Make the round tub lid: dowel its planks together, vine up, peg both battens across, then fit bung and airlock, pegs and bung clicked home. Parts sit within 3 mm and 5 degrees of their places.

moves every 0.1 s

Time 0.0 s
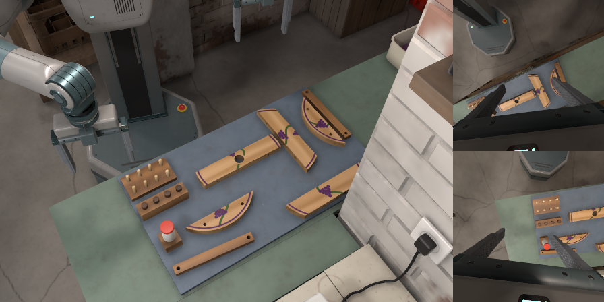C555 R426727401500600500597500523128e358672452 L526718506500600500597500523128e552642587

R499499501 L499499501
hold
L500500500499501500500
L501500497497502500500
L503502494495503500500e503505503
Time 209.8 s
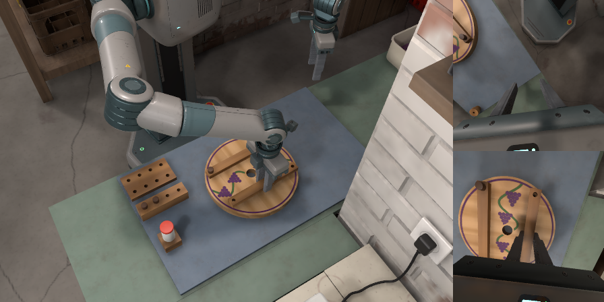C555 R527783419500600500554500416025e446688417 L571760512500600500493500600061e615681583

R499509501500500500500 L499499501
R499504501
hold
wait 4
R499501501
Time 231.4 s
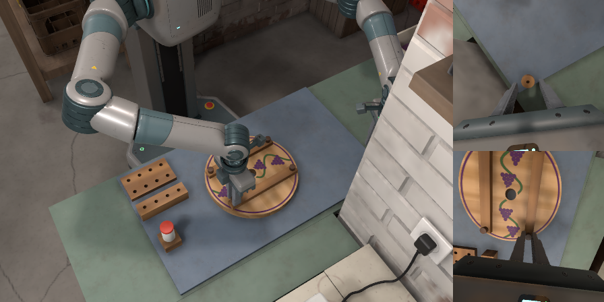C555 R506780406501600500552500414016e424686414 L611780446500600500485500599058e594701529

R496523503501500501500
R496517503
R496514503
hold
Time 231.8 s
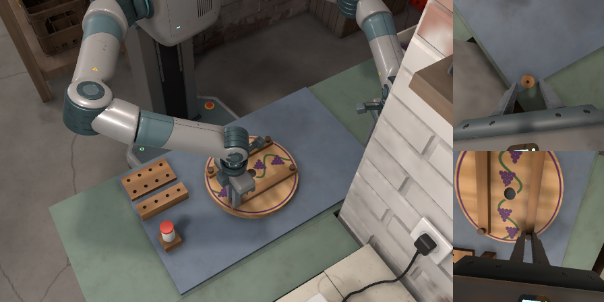C555 R506782406501600500552499414016e424688414 L611780446500600500485500599058e594701529

hold
hold
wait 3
R498506502 L499510500
R499500502501500501500e505497501 L499519500
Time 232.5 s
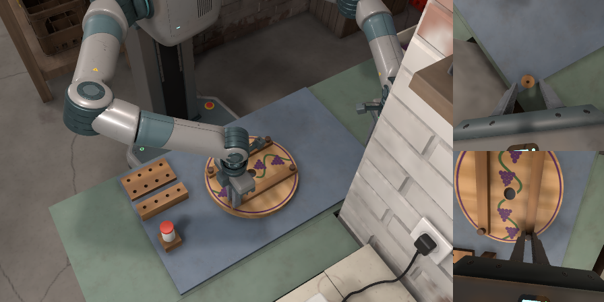C555 R506782406501600500552499414016e425688414 L611781446500600500485500599058e594701529

R500499502e504496501 L499523500
R500499502500500500514e504499500 L499518501
L499509502
L499504502
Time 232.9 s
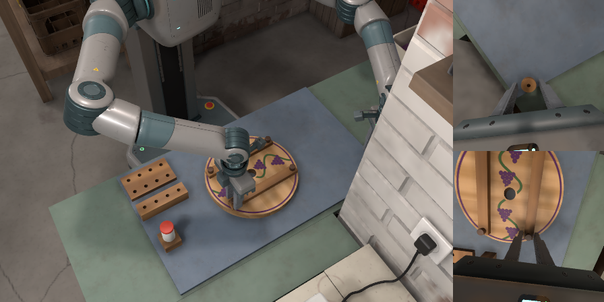C555 R506782406500600500552500414030e425687414 L611787445500600501485499599058e594705528

hold
R499498501 L500500502499500500470
hold
hold
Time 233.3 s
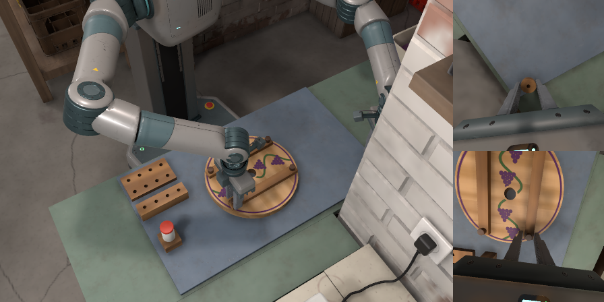C555 R506782406500600500552500414030e425687414 L611788446500600500485500599038e594705529

L499499501500500500500
hold
R500499501
R500497501
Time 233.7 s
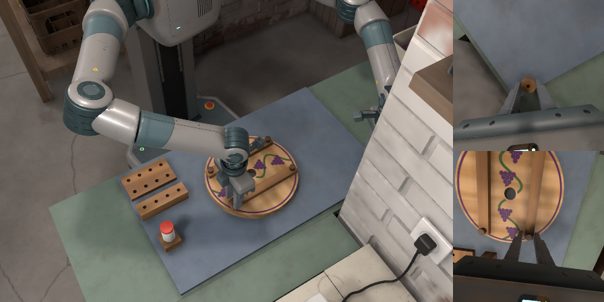C555 R506782406500600500552500414030e425687414 L611788445500600500485500599038e594705528

R500486501
R499474501 L500497502
R493464497 L499484502
R484463492500500500503 L497470502
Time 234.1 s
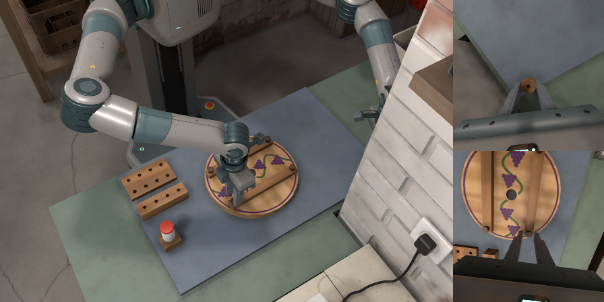C555 R505776406500600500552500414030e423684414 L611787446500600500485500599038e594705529

R468470483 L488456500
R453480475500500500504e460494503 L476452498
R443488469e453499504 L455460495
R440492467500500501505 L438474492
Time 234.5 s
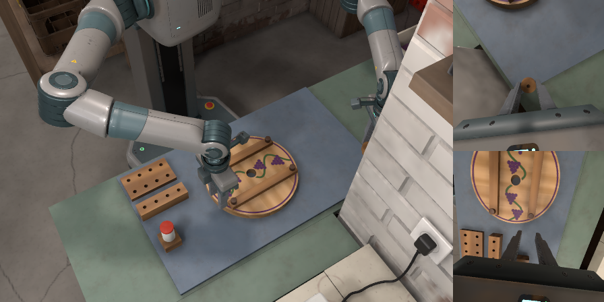C555 R492768398501600500552500414037e410681415 L604773445500600500485500599038e595696530

R442494468 L423487491
R447495471500500501504 L416494490
R453495474 L413498490e478493477
R459495478500500500503 L412499489e473493473
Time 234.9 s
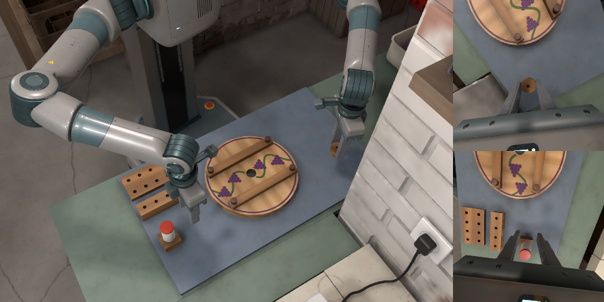C555 R474766388500600500552500414046e395684417 L578770441501600500485500599038e590692525

R466496482 L412499489
R472497486499500501503 L412499489
R478497489 L414499490
R484497492 L418499491
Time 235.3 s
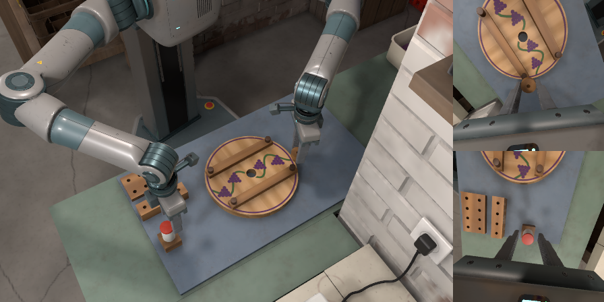C555 R464766382500600500552500415052e388685419 L549770437501600500485500599038e580690515

R490498496 L425499492
L433501493
L445508494
R500498501 L458516495
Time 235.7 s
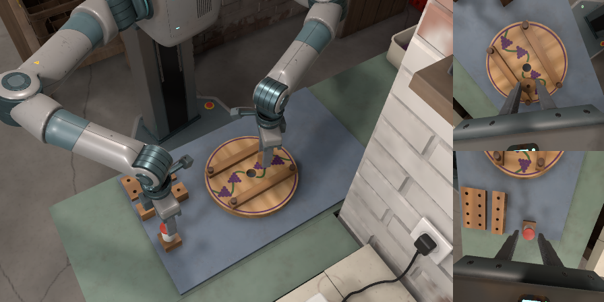C555 R462765381500600500552500414052e386685419 L526771434501600500485500599038e568690507

L473523497
L485526499
L495522501
L499516502
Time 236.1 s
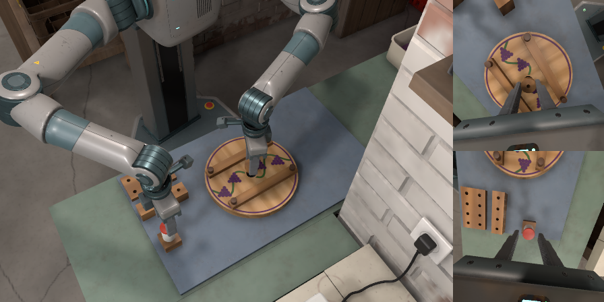C555 R462765381500600500552500414052e387685419 L519779433500600500485500599038e563695504

L500509502
hold
hold
L500499501
hold
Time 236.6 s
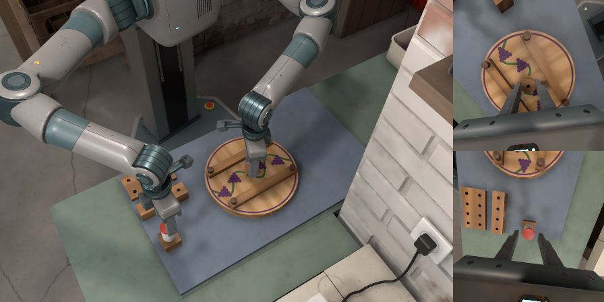C555 R462765381500600500552500414052e387685419 L519781433500600500485500599038e564697504

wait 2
L500500501
L501501501
L501503501
L501504501
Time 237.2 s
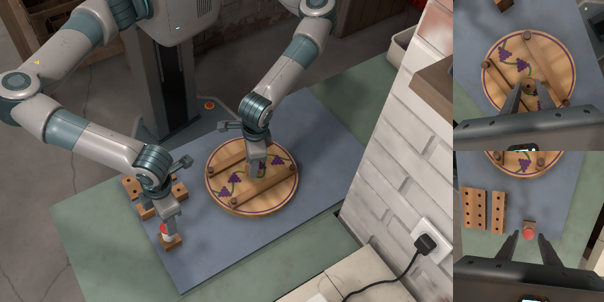C555 R462765381500600500552500414052e387685419 L519782432500600500485500599038e563697504

L501506501
L500507501
L500510502
L500512502
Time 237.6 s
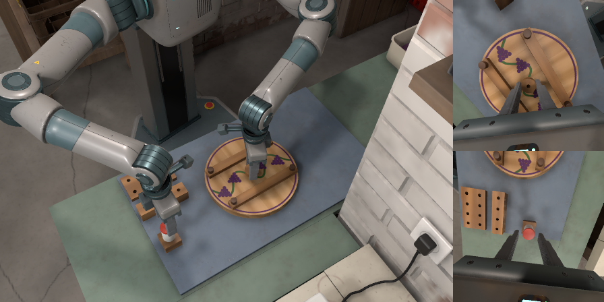C555 R462765381500600500552500414052e387685419 L519785432500600500485500599038e563699503

L500515503
L500516503501500500500
L500515503
hold
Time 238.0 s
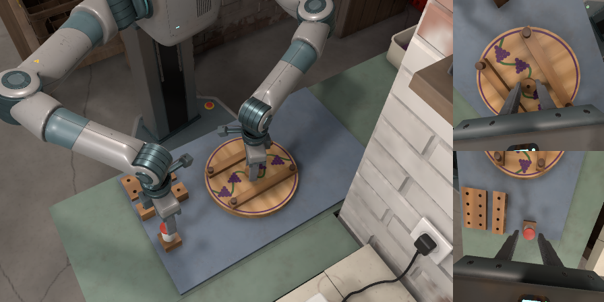C555 R461765381500600500552500414052e387685419 L519787433500600500485500599038e563700503

L501513503501500500500
hold
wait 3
L500506502
L500500502500500500500
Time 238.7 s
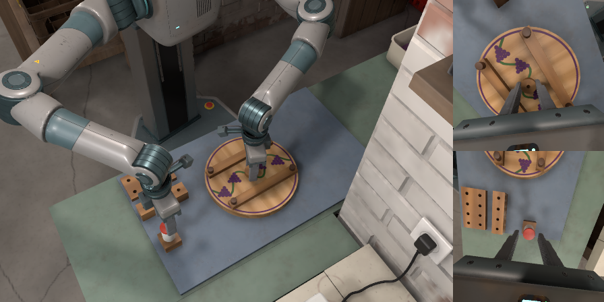C555 R462765381500600500552500414052e387685419 L519787433500600500485500599037e563700503

L500499501
L500499501500500500514
hold
hold
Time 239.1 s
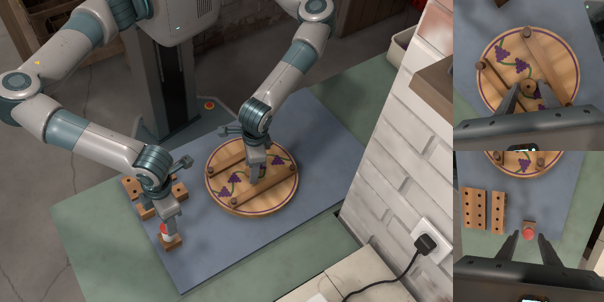C555 R462765381500600500552500414052e387685419 L519787432500600500485500599051e563700503

hold
L500497502
L499489502
L499481501
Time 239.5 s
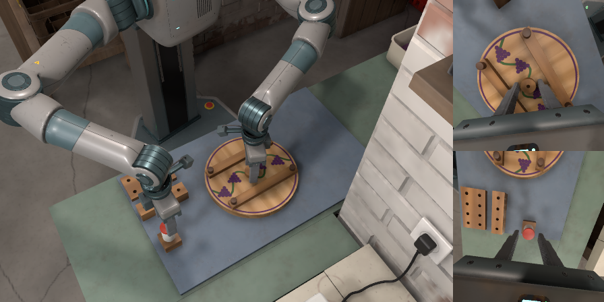C555 R462765381500600500552500414052e387685419 L519785433500600500485500599051e563700503

L499481501
hold
hold
hold
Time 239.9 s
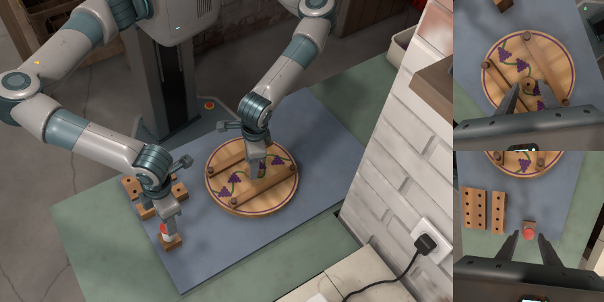C555 R462765381500600500552500414052e387685419 L519782433500600500485500599051e563697503

L500499501499500500460
L500499501499500500460
L500499502500500500460
L501499502500500500482
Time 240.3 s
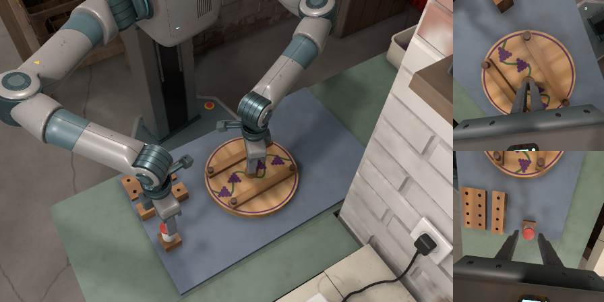C555 R462765381500600500552500414052e387685419 L519782433500600500485500599000e563697504

hold
L500499501
hold
L500502501
L500506502
L500512503
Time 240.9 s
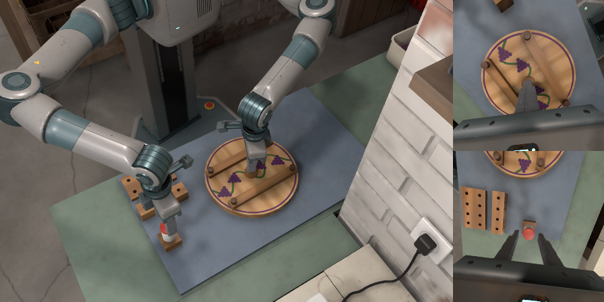C555 R462765381500600500552500414052e387685419 L519782432500600500485500599000e563697503

L500516503501500500500
L500518504
L501522504
L501523505
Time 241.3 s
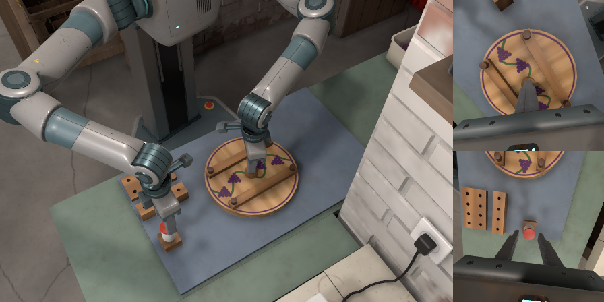C555 R461765381500600500552500414052e387685419 L519783433500600500485500599000e563698503

hold
hold
hold
hold
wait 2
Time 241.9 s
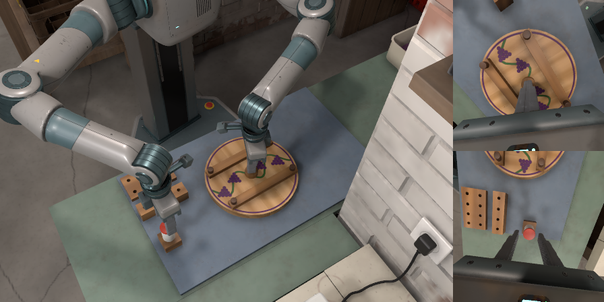C555 R461765381500600500552500414052e387685419 L519783433500600500485500599000e563699503

R500504499 L500511503
R499510498 L500500502501500500500e498495500
R499517498 L502487505500500500500e503489502
R499520500 L505475510e510483507
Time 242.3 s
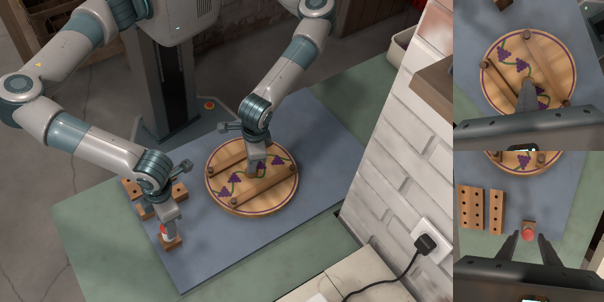C555 R461770380499600500552500414052e387687419 L519782433500600500485500599000e563697503

R500517502 L514468524e524476517
R500512504 L524470539500501500510
R500507503 L535477555500502500509
R500503501500501500482 L542482564500502501510
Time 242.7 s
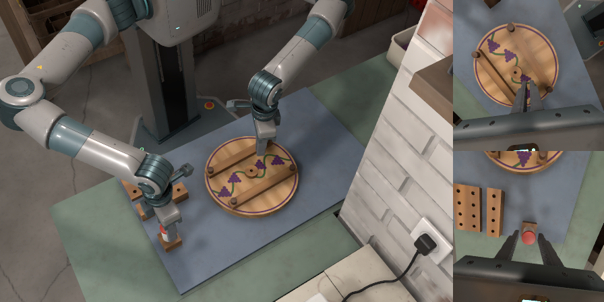C555 R461774380500600500552500414052e387688419 L527773445501600499486501599011e574689511

L546484570501502501500
L547485573501502500509
L547485575501502500500
L547485575501502500509e548488567
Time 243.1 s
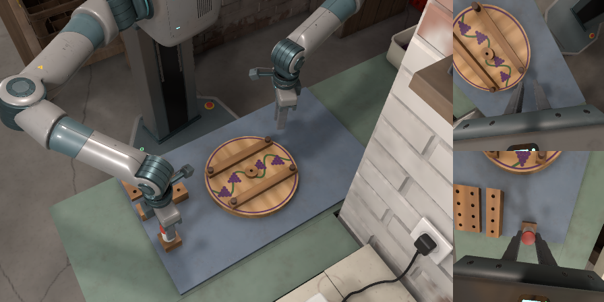C555 R461774380500600500551500414036e387689419 L543768468500600499489501599034e593684531

L546486573501502500500e543489569
R500497502 L545486570501502500509e538490571
R500485502 L542487566501502500500e532493569
R500470502 L539488561501502500506
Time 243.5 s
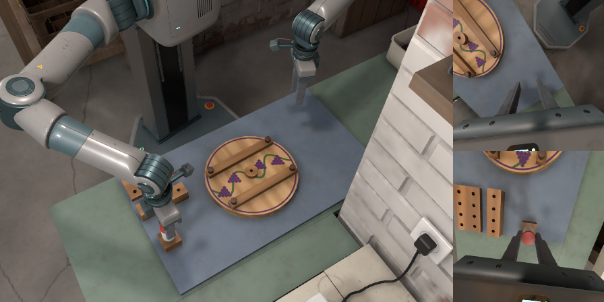C555 R461772380500600500551500414036e387688419 L557764490500600499491501600049e607680555

R501455502e501481503 L534490554
R503449504 L530491547501501500505
R512454511 L525492539501501500500
R522465521 L521494533501501500506
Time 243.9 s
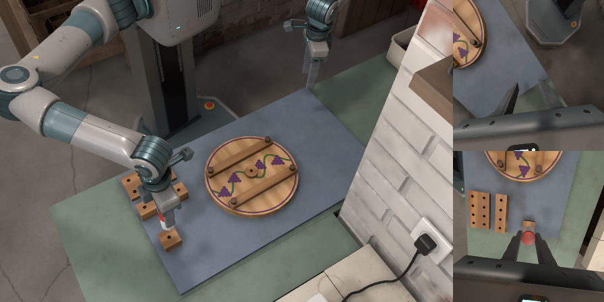C555 R463757382500600500551500414036e387682420 L567761505500600499492501600060e613680574

R538479535500499500500 L517495527
R550490547e534486494 L513496521
R559497555e544485493 L508497514
R563499559e551485493
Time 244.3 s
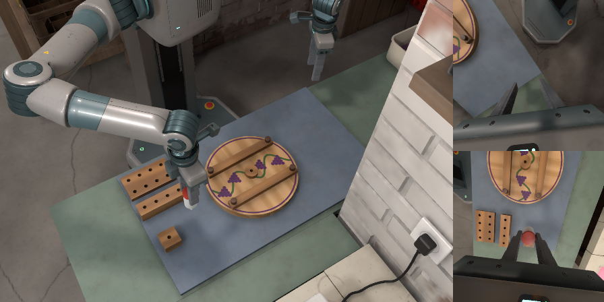C555 R480753396500600500552500414036e396677419 L571760512500600499493500600060e615680583

R564500560e556486494
R564500560e560487496
R561500558e561487499
R558500555
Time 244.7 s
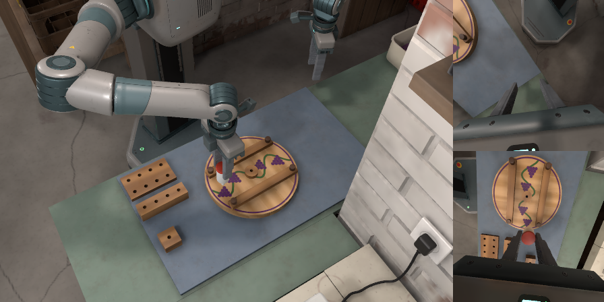C555 R500754415499600500552500414036e414672417 L571760512500600500493500600060e615680584

R553500550
R547502545
R538509537
R529518528
